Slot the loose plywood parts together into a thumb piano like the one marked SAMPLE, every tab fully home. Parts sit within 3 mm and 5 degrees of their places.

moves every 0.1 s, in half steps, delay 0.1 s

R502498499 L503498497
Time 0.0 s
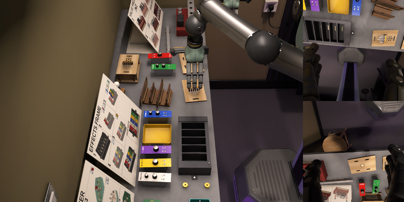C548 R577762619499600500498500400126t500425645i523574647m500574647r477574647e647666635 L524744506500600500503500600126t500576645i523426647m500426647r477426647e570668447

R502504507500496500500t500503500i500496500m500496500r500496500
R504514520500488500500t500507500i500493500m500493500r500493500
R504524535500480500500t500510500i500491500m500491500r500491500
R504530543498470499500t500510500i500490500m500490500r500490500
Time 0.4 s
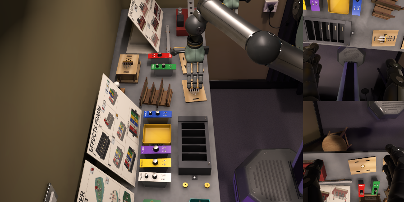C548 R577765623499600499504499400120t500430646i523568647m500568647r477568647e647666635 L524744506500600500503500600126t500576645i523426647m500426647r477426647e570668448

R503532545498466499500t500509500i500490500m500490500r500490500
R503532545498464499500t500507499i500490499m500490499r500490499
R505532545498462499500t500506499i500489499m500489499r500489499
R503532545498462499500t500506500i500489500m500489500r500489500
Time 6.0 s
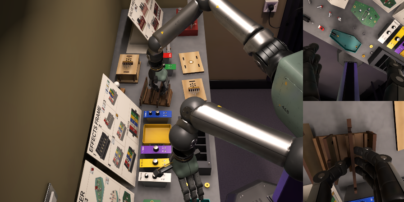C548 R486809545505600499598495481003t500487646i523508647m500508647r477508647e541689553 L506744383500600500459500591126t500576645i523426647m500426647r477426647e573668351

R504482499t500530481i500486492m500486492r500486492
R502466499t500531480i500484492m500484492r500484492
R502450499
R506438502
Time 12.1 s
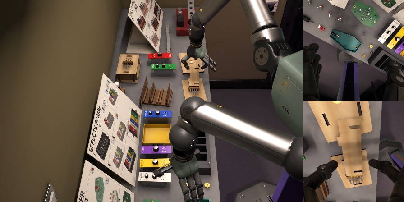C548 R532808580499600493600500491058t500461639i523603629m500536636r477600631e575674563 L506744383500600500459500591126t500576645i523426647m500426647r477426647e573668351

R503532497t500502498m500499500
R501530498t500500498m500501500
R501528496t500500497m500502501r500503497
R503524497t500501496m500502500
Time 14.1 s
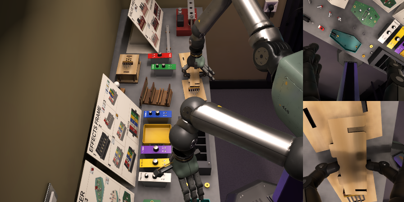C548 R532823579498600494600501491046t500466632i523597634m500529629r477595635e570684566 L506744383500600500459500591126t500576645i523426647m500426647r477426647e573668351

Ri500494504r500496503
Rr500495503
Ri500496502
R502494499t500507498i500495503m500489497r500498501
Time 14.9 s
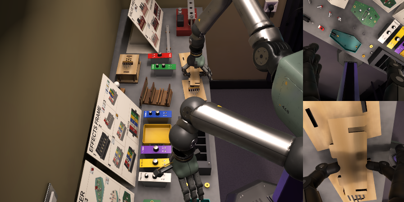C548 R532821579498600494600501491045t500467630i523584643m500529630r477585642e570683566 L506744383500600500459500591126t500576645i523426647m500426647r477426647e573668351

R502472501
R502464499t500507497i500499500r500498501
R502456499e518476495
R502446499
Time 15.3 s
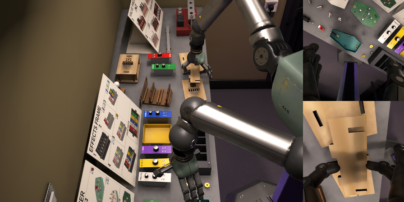C548 R532816579498600494600501491045t500467630i523582644m500529630r477582644e572678565 L506744383500600500459500591126t500576645i523426647m500426647r477426647e573668351

R501436498i500497501r500498501
R502432499
R502428499
R502434499
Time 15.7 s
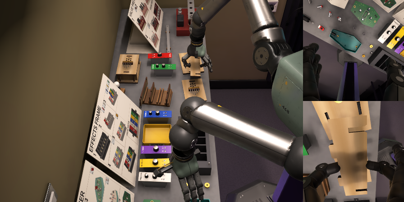C548 R532801579498600494600501491045t500467630i523579644m500530630r477580645e579667561 L506744383500600500459500591126t500576645i523426647m500426647r477426647e573668351

R500444500
R502464499
hold
hold
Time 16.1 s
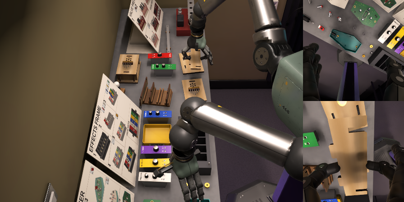C548 R532791579498600494600501491045t500467630i523579645m500530630r477579645e581662558 L506744383500600500459500591126t500576645i523426647m500426647r477426647e573668351

R501498498
R491492483498500501500 L504498499503500503500t500496500i500504500m500504500r500504500
R478486462496498501500 L506498500507502504500t500493500i500508500m500508500r500508500e509496484
R464480439494496500500 L506500500509502505500t500490500i500510500m500510500r500510500
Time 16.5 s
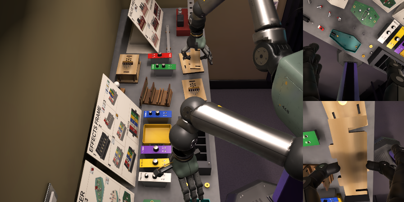C548 R531791577498600493600501491045t500467630i523579645m500530630r477579645e581662558 L506744384500600501459499591126t500575645i523427647m500427647r477427647e573668350

R453476426494494500500 L506498500511502505500t500489500i500510500m500510500r500510500e512494481
R447476420494494500500 L506500502513502506500t500491500i500510500m500510500r500510500
R447476420492494500500 L507500504515502506500t500493500i500510500m500510500r500510500
R447476420492494500500i500499501 L508500507517502507500t500494500i500511500m500511500r500511500e516510461
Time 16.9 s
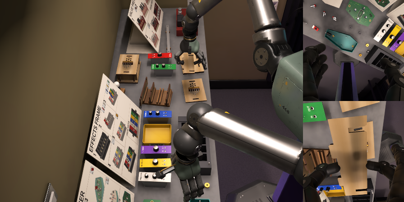C548 R521787563498599489600501495045t500467630i523579645m500530630r477579645e578661557 L507744384496600509460491591104t500562646i523440647m500440647r477440647e577667344

R448474420492494500500 L509500505517502507500t500494500i500511500m500511500r500511500
R451474419491494502500 L512500503517504507500t500493500i500511500m500511500r500511500
R452476417491494502500i500499500 L512502503517504507500t500492499i500511500m500511500r500511500
R455476414492496500500 L512502503517502507500t500491499i500511500m500511500r500511500
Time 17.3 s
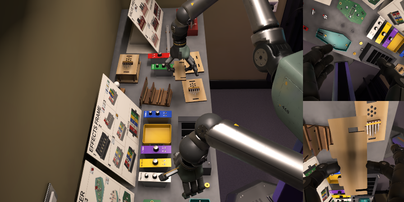C548 R508781543499598482600501500045t500467630i523578645m500530630r477579645e571664556 L508745386491597522464476590082t500555646i523455647m500455647r477455647e582671332

R459478413492496500500 L510502503517502507500t500490500i500511500m500511500r500511500
R464478410492494500500 L511502505517502507500t500490500i500512500m500512500r500512500
R469480407492494500500 L513502504517502507500t500490500i500512500m500512500r500512500
R474482405492494500500 L513502504517504507500t500490500i500512500m500512500r500512500
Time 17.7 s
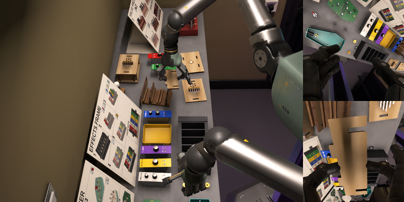C548 R500777526500597477600500503045t500467630i523577645m500530630r477579645e566666556 L509745387487594532466465588061t500546645i523467647m500467647r477467647e585675326

R480482406491494502500 L512502503517504507500t500490500i500506500m500506500r500506500
R487484402491494502500 L513504504517502507500t500489500i500506500m500506500r500506500
R494484400492494500500 L513504504517502507500t500488500i500504500m500504500r500504500
R500486402492492500500 L514504502517504505500t500488500
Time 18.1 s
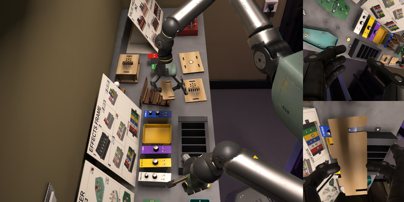C548 R495773502502596471600501508045t500467630i523577645m500530630r477579645e556671554 L512746389483588545471452583037t500533645i523478647m500478647r477478647e591682316

R504488401490494499500 L513504504517504505500t500496499i500503499m500503499r500503499
R510492401490494499500 L515506505517502507500t500488496i500507498m500507498r500507498
R516492403492494500500 L516506503517502507500t500497500i500501500m500501500r500501500
R524492405492494500500 L516504503517504505500t500498500i500501500m500501500r500501500
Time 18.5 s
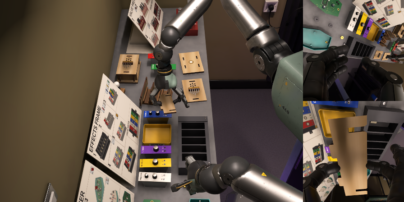C548 R495771483504594466599500512045t500467630i523577645m500530630r477579645e549673552 L514747390481582554474442577024t500524644i523482646m500482646r477482646e595687311

R529494402492494500500 L516506503517504505500t500492498i500503499m500503499r500503499
R531496403492494500500 L517508505517502507500t500499500i500498500m500498500r500498500
R535498404490494499500 L518508503517502507500t500500501
R536498406492496500500 L518506503517504505500
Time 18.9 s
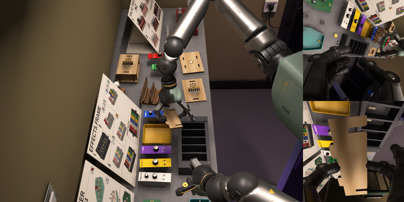C548 R501770460507592460598500517045t500467630i523577645m500530630r477579645e540672543 L517749391478572566479431569017t500518644i523484646m500484646r477484646e601696305

R537498409492496498500 L517506505517504505500
R537498409492494498500 L517508505517502505500
R538498407492494500500 L518510503517502505500
R535498408492494500500 L520508504517504505500
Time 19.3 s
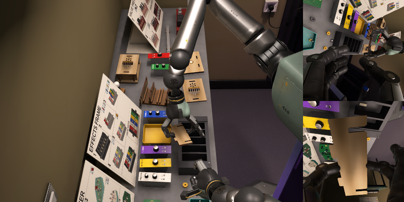C548 R508770442509590457598500521045t500467630i523577645m500530630r477579645e533669534 L519750392477564574483423562021t500520645i523482646m500482646r477482646e605702302

R534498412492496498500 L520508504517504505500
R530498427492496498500 L515506505513502504500
R521498450 L513504504510502503500
R511498476496498501500 L512504503510502503500
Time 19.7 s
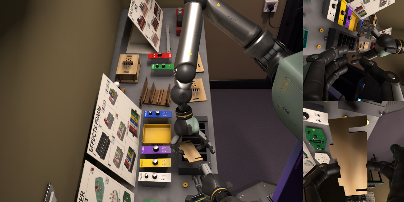C548 R516770422512587452597500525045t500467630i523577645m500530630r477579645e526667519 L523752393477553581487415552021t500520645i523482646m500482646r477482646e610709299

L512504503508500502500
L507502504503500503500
hold
hold
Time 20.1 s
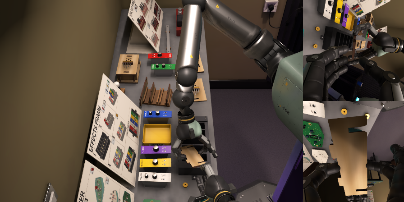C548 R517770420512586451597500525045t500467630i523577645m500530630r477579645e525667519 L524753393477550584489413548021t500520645i523482646m500482646r477482646e612711298

hold
hold
R502498501
L504498501
hold
L504498501
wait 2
L497508518502502501500
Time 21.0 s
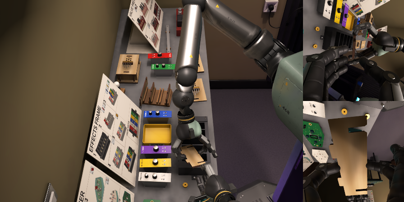C548 R517770420512586451597500525045t500467630i523577645m500530630r477579645e525667519 L525753393477550584489413548021t500520645i523482646m500482646r477482646e612711298

L492520535
L489526545
L489524543500502500500t500498500i500501500m500501500r500501500
L493520538t500495500i500504500m500504500r500504500
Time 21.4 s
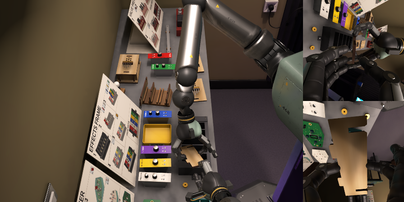C548 R516770420512586451597500525045t500467630i523577645m500530630r477579645e525667519 L522757400478549585490413548021t500520645i523482646m500482646r477482646e606714301

L495514530
L497510524t500495500i500504500m500504500r500504500e478502510
L498510520t500495500i500504500m500504500r500504500
L499506512t500495500i500504500m500504500r500504500
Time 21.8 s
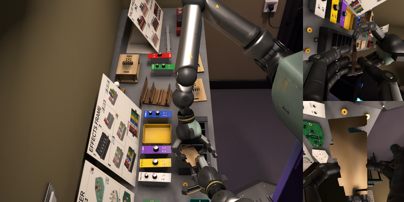C548 R517770420512586451597500525045t500467630i523577645m500530630r477579645e525667518 L521761407479549585490413548012t500515645i523486646m500486646r477486646e601715303

Lt500495500i500504500m500504500r500504500
Lt500495500i500504500m500504500r500504500
Lt500495500i500504500m500504500r500504500
Rt500506498m500492499 Lt500499500i500499500m500499500r500499500
